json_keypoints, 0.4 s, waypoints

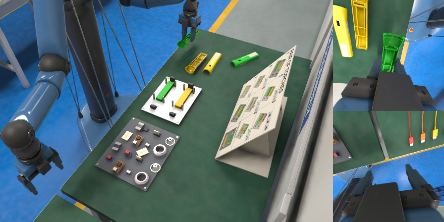R 363 -645 109, 0 0 -100, 0 -100 0, 94. L 327 275 69, 0 -6 -100, -100 -1 0, 36. Base. Camera 943 -802 940, -38 54 -75, 83 56 -2
{"right": {"points": [362.6, -644.7, 229.4, 362.6, -587.7, 109.4, 362.6, -701.7, 109.3]}, "left": {"points": [326.2, 281.3, 189.0, 298.7, 274.1, 69.2, 354.4, 275.0, 69.3]}, "base": [0.0, 0.0, 0.000]}

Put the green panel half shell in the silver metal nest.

{"right": {"points": [362.8, -644.7, 229.2, 362.7, -587.7, 109.2, 362.7, -701.7, 109.2]}, "left": {"points": [344.9, 206.5, 206.0, 319.3, 200.0, 86.3, 370.0, 201.5, 86.1]}, "base": [0.2, -0.1, 0.000]}
